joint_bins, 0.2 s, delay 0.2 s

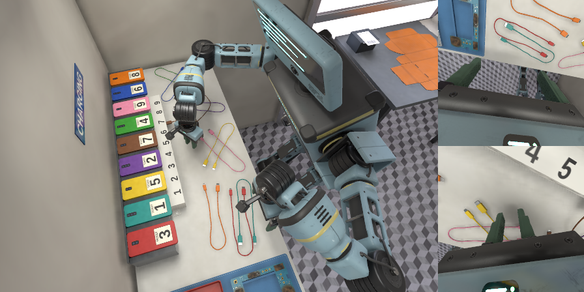R joints 116 27 -90 96 90 -90 33, 512 -97 930, 0 1 -100, 59 -81 0, 27. L joints 137 66 -82 126 113 -107 63, 368 298 1092, 1 1 -100, -2 -100 -1, 110. Torso joints 408. Base. Camera 565 502 1857, -15 -51 -85, -96 28 0

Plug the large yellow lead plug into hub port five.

127 116 126 124 128 130 119 62 129 128 128 128 129 127 128 255 127 128 128 128
